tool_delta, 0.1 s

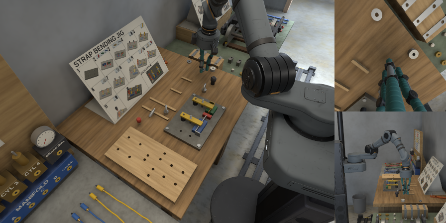R 168 689 844, -1 100 0, 56 0 83, 24. Base. Camera 741, -1 77 63, 100 2 0

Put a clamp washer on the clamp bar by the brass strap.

R476452486501499500492 B500500500
